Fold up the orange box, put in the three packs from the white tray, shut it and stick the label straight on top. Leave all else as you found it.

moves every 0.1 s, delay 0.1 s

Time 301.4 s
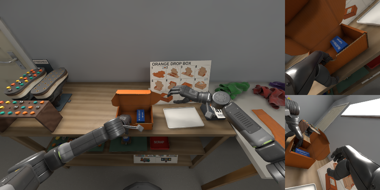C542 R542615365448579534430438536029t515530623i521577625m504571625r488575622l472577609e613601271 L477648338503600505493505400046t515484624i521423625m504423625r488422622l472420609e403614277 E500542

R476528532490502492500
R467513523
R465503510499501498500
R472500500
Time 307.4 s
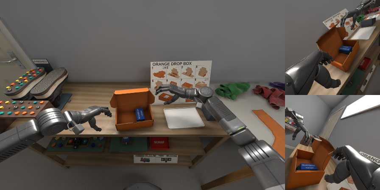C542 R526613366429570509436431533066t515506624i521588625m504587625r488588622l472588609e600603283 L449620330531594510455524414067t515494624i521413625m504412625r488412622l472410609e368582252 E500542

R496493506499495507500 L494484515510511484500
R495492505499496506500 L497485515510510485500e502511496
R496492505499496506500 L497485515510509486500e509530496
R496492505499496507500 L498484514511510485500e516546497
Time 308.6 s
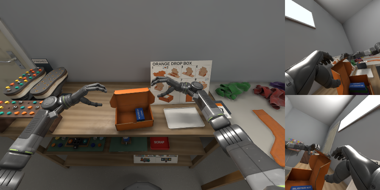C542 R517604372412547491452416527066t515506624i521588625m504587625r488588622l472588609e582601297 L447601355587547515462584461067t515494624i521413625m504412625r488412622l472410609e389609263 E500542

R488502495 L523509517500500500500e515502519
R491501495 L520506506
R495500497 L512503500
hold
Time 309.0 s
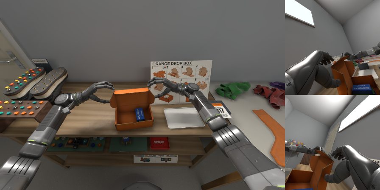C542 R513605370412546490453416526066t515506624i521588625m504587625r488588622l472588609e581602297 L454604361588546515462584462067t515494624i521413625m504412625r488412622l472410609e396610272 E500542

hold
hold
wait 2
R502498497
hold
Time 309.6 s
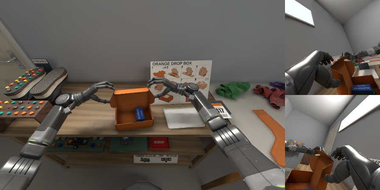C542 R513605371412546490453416526066t515506624i521588625m504587625r488588622l472588609e580602297 L455604362587546515462584462067t515494624i521413625m504412625r488412622l472410609e396610272 E500542

hold
hold
R497502497500499500500 L503502497
R493505496501499500500 L506506494502499500500
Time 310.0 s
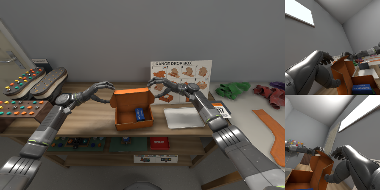C542 R513604370412546490453416526066t515506624i521588625m504587625r488588622l472588609e581602296 L455604361587546515462584462067t515494624i521413625m504412625r488412622l472410609e396610272 E500542

R490507493503499500500 L509507491504499501500
R491507490506499501500 L509506489507499501500
R493506485509499502500 L509505487509499502500
R495505483511499502500 L509506486510499501500
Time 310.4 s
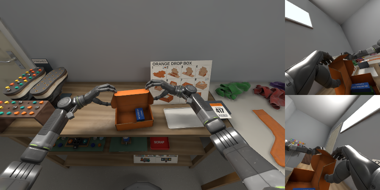C542 R510607367412546491453414521066t515506624i521588625m504587625r488588622l472588609e580604296 L457607358587546520462586467067t515494624i521412625m504412625r488412622l472410609e397613269 E500542

R497505484511500502500 L509505487510500502500
R497504486510500502500 L508505488509500502500
R498503491506500501500i499499501 L506503492506500501500
R499501495 Lt499499500
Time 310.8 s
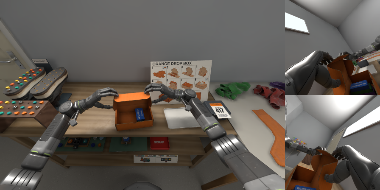C542 R508609362411545498455411509066t515506624i521588625m504588625r488588622l472588609e580609291 L460609354585545526460589478067t515494624i521412625m504412625r488412622l472410609e398616264 E500542

Rt501500500 Li499501500
Ri500499500
hold
Lm501501500
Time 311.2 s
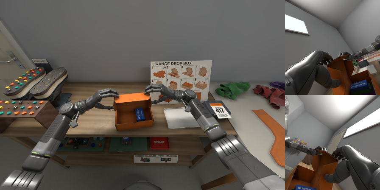C542 R508609362411545498455411508066t515506624i521588626m504588625r488588622l472588609e581609290 L460609354586544527460589479067t515494624i520412625m504412625r488412622l472410609e399617263 E500542

hold
R498501496503500500500 L503501497503501501500t500499500i500501500
R496503492506500501500m500499500 L507504494507501502500
R495506487510500502500i501499500 L509507490511501502500m500501500
R496509484513500502500 L508509487514500502500
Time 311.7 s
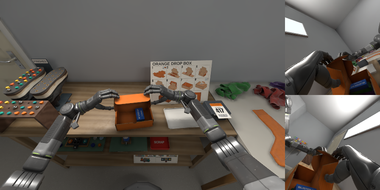C542 R507610360410544501456410503066t515506624i521587626m504588625r488588622l472588609e581610289 L462610353585544528459590484066t515494624i520413625m504412625r488412622l472410609e400618263 E500542

R498512483516500502500 L507511485515500502500i501501500e506508488
R500513483517500502500 L506513484516500503500
R501515485517500502500t502501501 L504514486516500503500i501501501
R502516486516500502500 L503515487516500503500
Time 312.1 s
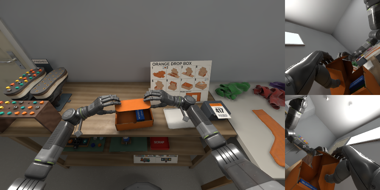C542 R507614355409540510459410484066t514506624i522587626m504588625r488588622l472588609e580615285 L463615348584540537456590503066t514494624i521413625m504412625r488412622l472410609e402621259 E500542

R503516489515500502500 L501516489515500503500
R503516491513500502500t502500500i499499499e500504495 L499515491513500502500
R504513494511500502500t501504500i499497500r500495500l500497500e500502497 L498513494510500502500
R505511496508500501500t501506500m500497500l500496500 L499510495508501502500t501500501
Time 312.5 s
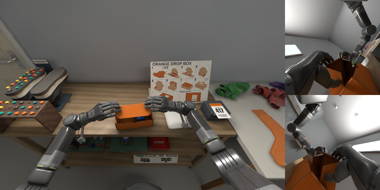C542 R508620351408534517462414467066t515507625i521587625m504589625r488588622l472588610e580618281 L463620344583534545454586520066t514494624i522413626m504411625r488412622l472410609e405624255 E500542

R504507497505500500500i500496501l500497499 L499506496506500501500i499500499m499503500
R502503499503500500500t500505500i500496500r500498500 L499503498t501500500
L499500499501500500500
Ri500496500m500495500r500498500l500501499 L500499500m500503500
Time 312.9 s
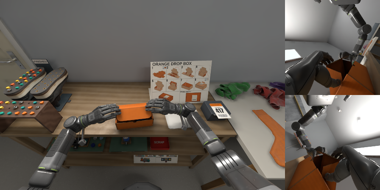C542 R509623350407533520462416461063t515510625i521586626m504590625r488583622l473583609e580619280 L463623343582532547453584526066t515493625i521413625m504412625r488412622l472410609e406625254 E500542

Rt501504500i500496500l500499500
hold
Rt500502500i500497500
Rt500500499i500498500
Rt500499500i500499500m500497500 L501499501
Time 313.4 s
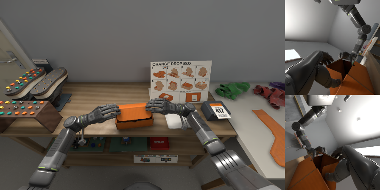C542 R509623350407533519462416461061t515511625i521586626m504589626r488581622l473583609e579619280 L463623343582532547452584526065t515493625i521413625m504413626r488412622l472410609e406625254 E500542

Rt500499500
Rt500499500
hold
Lm501501499
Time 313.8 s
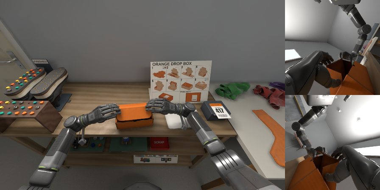C542 R509623350408533520462416461063t515509625i521586626m504589626r488581622l473583609e579619280 L463623343582532547452584526065t515493625i521413625m504413626r488412622l472410609e406625254 E500542

Rt501499500
Rt501502500i500498500 Lt500504500i500496500m501496500r500496500l500497499
Rt501506500i500496500m500496499 L501501500t500510500i500490500m500489500r500490500l500492497
L501501501t500511500i500490500m500488500r500490500l500492496
Rt501506500i500496500m500495499r500498500l500499500 L502502502500501500500m499493500
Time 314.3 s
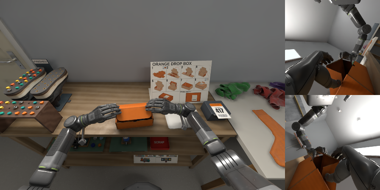C542 R509623350408533520462416461062t515509624i521585626m504588626r488581622l473583609e579619280 L463623343582532547453584526072t515496625i521408625m505409625r488408622l472407608e407625255 E500542

R505496498499500500500t501506500i500495500m500494500l500498500 L502503502t501511499
R514487493498502499500t500504500i500496500m500495500r500498500 L502505503t502513498
R520481489496505496500t500502500m500495500r500497500l500498500 L502505502t503514497
R515481486491510492500t500501500i500497500m500496500r500499500l500497500 L503505502499501501500t504516497
